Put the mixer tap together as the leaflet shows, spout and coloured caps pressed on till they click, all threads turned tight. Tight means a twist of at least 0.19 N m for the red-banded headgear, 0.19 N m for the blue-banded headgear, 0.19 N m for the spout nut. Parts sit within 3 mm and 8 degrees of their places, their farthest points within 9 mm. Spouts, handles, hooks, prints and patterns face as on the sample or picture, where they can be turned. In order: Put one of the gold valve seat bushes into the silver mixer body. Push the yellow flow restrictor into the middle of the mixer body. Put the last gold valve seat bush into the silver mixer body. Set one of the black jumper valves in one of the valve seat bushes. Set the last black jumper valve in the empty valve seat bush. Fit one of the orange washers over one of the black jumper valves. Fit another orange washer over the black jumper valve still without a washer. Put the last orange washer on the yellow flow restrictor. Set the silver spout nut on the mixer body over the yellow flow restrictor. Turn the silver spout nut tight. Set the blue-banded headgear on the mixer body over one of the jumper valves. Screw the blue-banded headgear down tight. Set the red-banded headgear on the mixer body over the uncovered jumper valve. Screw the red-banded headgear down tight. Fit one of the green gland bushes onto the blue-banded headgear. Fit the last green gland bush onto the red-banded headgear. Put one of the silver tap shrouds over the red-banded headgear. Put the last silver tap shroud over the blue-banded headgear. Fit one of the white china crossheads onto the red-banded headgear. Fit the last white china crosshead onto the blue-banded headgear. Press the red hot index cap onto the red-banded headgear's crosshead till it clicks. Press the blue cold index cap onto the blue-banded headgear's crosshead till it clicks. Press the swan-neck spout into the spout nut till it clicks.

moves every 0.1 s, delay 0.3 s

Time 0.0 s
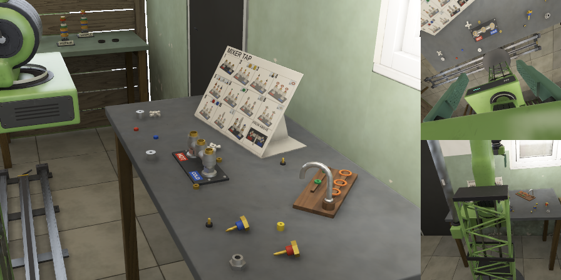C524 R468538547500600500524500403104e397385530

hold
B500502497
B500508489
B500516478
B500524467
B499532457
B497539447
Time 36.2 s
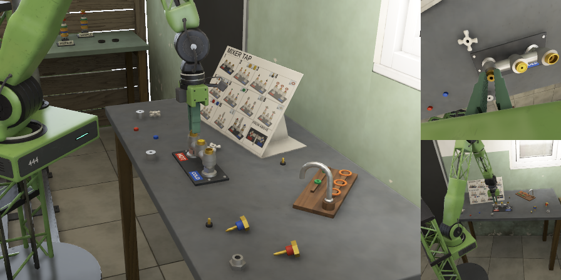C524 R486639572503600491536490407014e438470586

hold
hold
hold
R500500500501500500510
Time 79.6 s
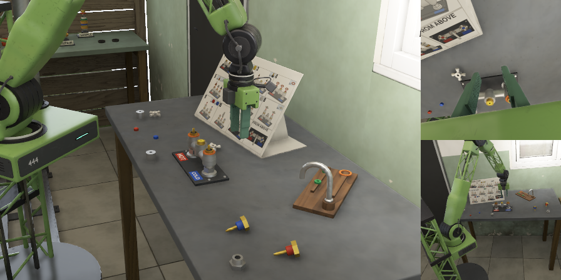C524 R519635561500600500543500410043e451480577

R553509483500496499500
R552509482500497499500
R553509482500497499500
R553509483500497499500
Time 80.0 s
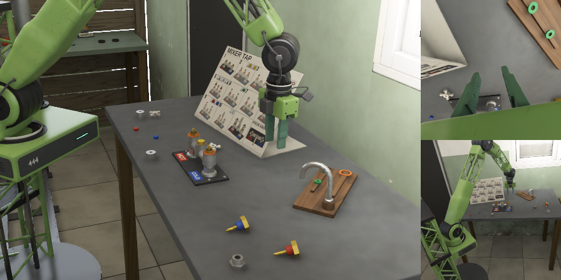C524 R542639554499600499548500412043e465492573

R550508483500496499500
R543508486
R535507488500498500500
R525504491499498499500
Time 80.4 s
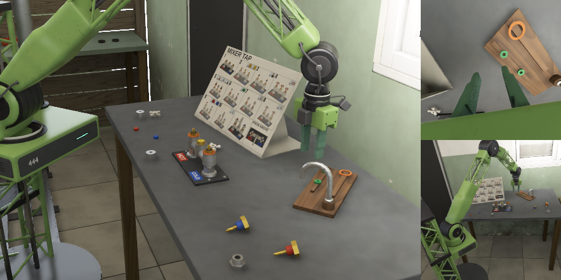C524 R565643546500600500552500415043e479506568

R518503494
R510501497
R506501498500500500500
hold
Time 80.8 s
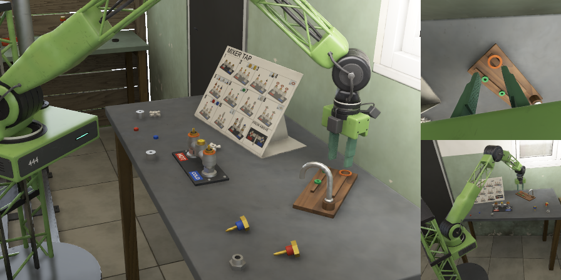C524 R580646541499600500556500417043e488517565

hold
hold
hold
hold
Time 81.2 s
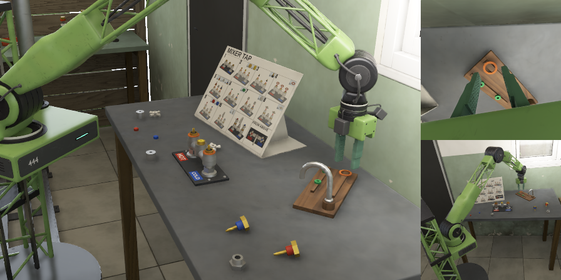C524 R583646540500600499556500417043e489520565

R500506501
R501513501
R501516501
R500514500
R499510500
R500507500
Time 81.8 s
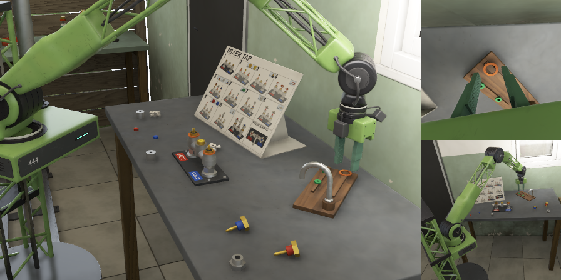C524 R583648541500600499556499417043e490521565

hold
R500501500
R500500500500500500485
hold
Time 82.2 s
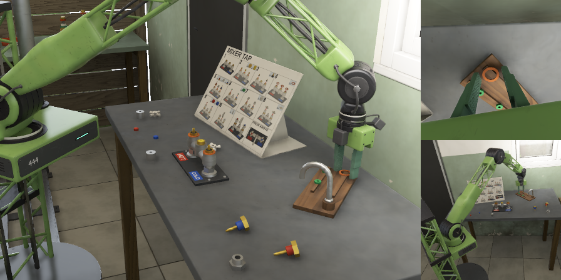C524 R583653541500600499556500417043e492523564

hold
hold
hold
hold
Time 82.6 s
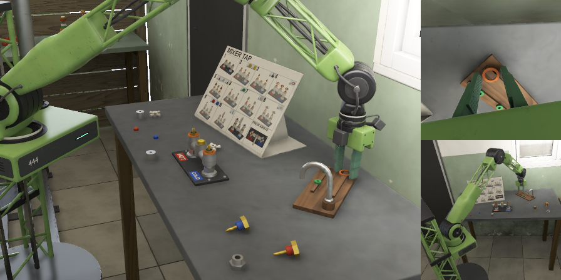C524 R583653541500600499556500417040e492523564

R500500500500500500496
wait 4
R500494500
R499487500
R493478501
R485474503500501500500
R471476506499502500500
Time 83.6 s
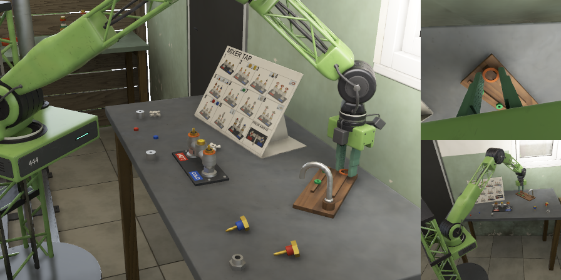C524 R583652541500600499556500417031e492523564

R459484508499503500500
R451491509499503499500
R448494510499503499500
R447495511499504500500
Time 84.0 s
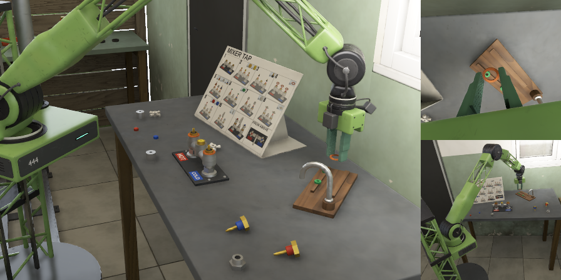C524 R574642542501600498554498416031e485513566

R447495510499504500500
R446495510498504500500
R446494510498504500500
R447495511499504500500
